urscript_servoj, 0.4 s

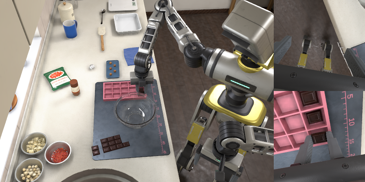R joints 66 128 -92 140 -96 65 -25, 155 -425 39, 0 1 -100, -63 78 1, 29. L joints 109 20 -91 83 -73 97 -116, 463 55 228, 0 0 -100, 0 -100 0, 110. Torso joints 398. Base. Camera 913 60 1011, -56 -38 -73, -56 83 0
servoj([1.1478, 2.2343, -1.5988, 2.4484, -1.6781, 1.1383, -0.4443]) # right
rq_move(188) # right
servoj([1.9035, 0.3441, -1.5943, 1.4490, -1.2689, 1.6956, -2.0206]) # left
rq_move(0) # left
set_torso([0.398])
set_base([0.000, 0.000, 0.0000])

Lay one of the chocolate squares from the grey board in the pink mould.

servoj([1.1430, 2.2292, -1.6159, 2.4511, -1.7073, 1.1190, -0.4284]) # right
rq_move(153) # right
set_base([0.000, 0.000, -0.0003])
